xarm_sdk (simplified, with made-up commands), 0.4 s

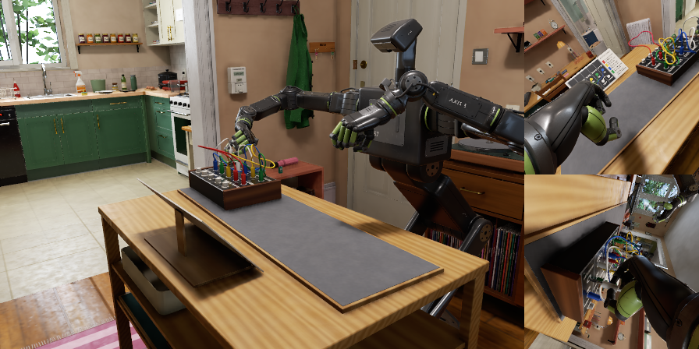R 547 -294 120, 87 15 -47, -18 98 -1, 2, tips 17 34 106, 18 58 108, 7 45 63, -10 43 56, -22 42 51. L 448 208 203, 10 -26 -96, -93 33 -19, 12, tips 17 -27 107, 17 -66 108, 6 -43 74, -10 -40 66, -22 -39 59. Base. Camera 1173 1028 450, -48 -84 -27, -86 50 -3
right.set_servo_cartesian([546.8, -294.2, 120.1, -178.6, 62.0, -168.4])
right.set_gripper_position(21)
right.move_thumb(16.8, 34.0, 106.2)
right.move_index(18.4, 57.6, 107.7)
right.move_middle(6.5, 45.0, 62.9)
right.move_ring(-9.9, 43.2, 55.9)
right.move_little(-21.7, 41.6, 51.1)
left.set_servo_cartesian([448.0, 207.5, 202.7, -168.8, -12.1, -111.8])
left.set_gripper_position(110)
left.move_thumb(17.2, -27.4, 106.8)
left.move_index(17.4, -66.4, 107.6)
left.move_middle(6.5, -43.2, 74.4)
left.move_ring(-10.1, -40.1, 66.4)
left.move_little(-21.5, -38.9, 59.5)
base.move(0.0, 0.0, 0.0)

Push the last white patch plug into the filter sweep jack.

right.set_servo_cartesian([546.7, -294.0, 109.5, -178.7, 62.0, -168.4])
right.set_gripper_position(0)
right.move_thumb(18.2, 39.1, 104.0)
right.move_index(19.4, 52.5, 105.3)
right.move_middle(6.5, 45.0, 62.8)
right.move_ring(-10.3, 42.8, 55.8)
right.move_little(-21.0, 40.8, 51.0)
left.set_servo_cartesian([448.2, 207.5, 202.6, -168.8, -12.2, -111.8])
left.set_gripper_position(113)
left.move_index(17.3, -66.3, 107.6)
left.move_middle(6.4, -43.2, 74.9)
left.move_ring(-10.1, -39.9, 66.4)
left.move_little(-21.4, -39.4, 59.7)
base.move(0.0, -0.1, 0.0)
